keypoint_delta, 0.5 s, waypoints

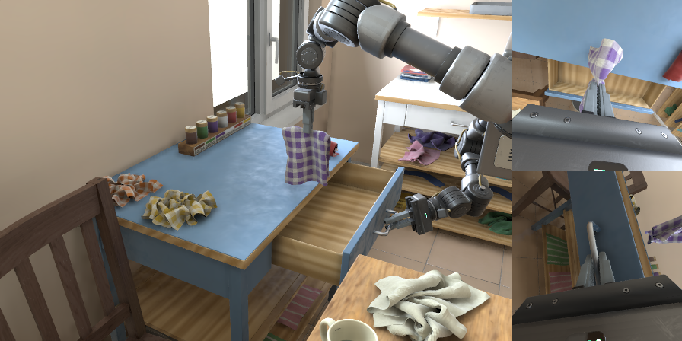R 396 720 1141, -95 26 -17, -28 -95 16, 11. L 145 433 1195, 0 100 0, 50 0 87, 3. Base. Camera 1385, 0 43 90, 100 1 0

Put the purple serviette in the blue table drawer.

R519499490497490501503511497 L502499499496500497501500505 B500500500
